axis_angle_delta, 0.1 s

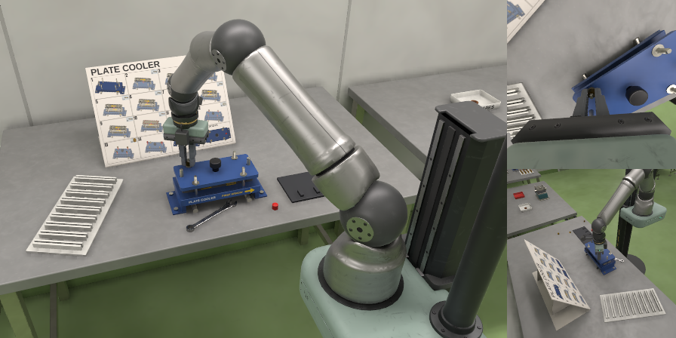R 262 -551 105, 0 0 -100, -87 49 0, 12. Camera 461 558 856, -27 -77 -57, -95 32 2

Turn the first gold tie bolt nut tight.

position: 0.0 0.0 -0.1; rotation: 0.00 0.00 -1.00 29.0; gripper: 0.0
